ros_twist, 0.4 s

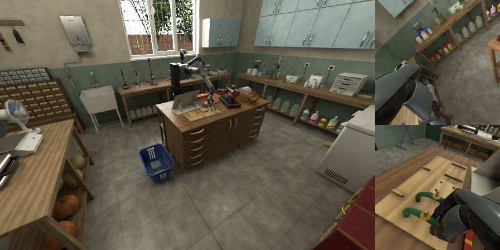R 50 -864 73, 18 -34 -92, -98 -5 -17, 10, tips 17 32 123, 24 58 125, 6 58 124, -13 40 61. L 618 174 410, 0 0 -100, -100 0 0, 96, tips 17 13 122, 29 -106 123, 6 -107 125, -18 -107 121. Base. Camera -1190 -2324 895, 42 74 -53, 86 -50 -2

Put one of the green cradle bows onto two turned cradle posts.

right_twist: {linear: {x: 0.000, y: 0.000, z: 0.022}, angular: {x: 0.00, y: 0.00, z: 0.00}}
right_gripper: {position: 0.000}
right_thumb: {thumb_x: 0.000, thumb_y: 0.000, thumb_z: 0.000}
right_index: {index_x: 0.000, index_y: 0.000, index_z: 0.000}
right_middle: {middle_x: 0.000, middle_y: 0.000, middle_z: 0.000}
right_ring: {ring_x: 0.000, ring_y: 0.003, ring_z: -0.009}
left_twist: {linear: {x: 0.000, y: 0.000, z: 0.000}, angular: {x: 0.00, y: 0.00, z: 0.00}}
left_gripper: {position: 0.096}
left_thumb: {thumb_x: 0.000, thumb_y: 0.000, thumb_z: 0.000}
left_index: {index_x: 0.000, index_y: 0.000, index_z: 0.000}
left_middle: {middle_x: 0.000, middle_y: 0.000, middle_z: 0.000}
left_ring: {ring_x: 0.000, ring_y: 0.000, ring_z: 0.000}
cmd_vel: {linear: {x: 0.000, y: 0.000}, angular: {z: 0.000}}
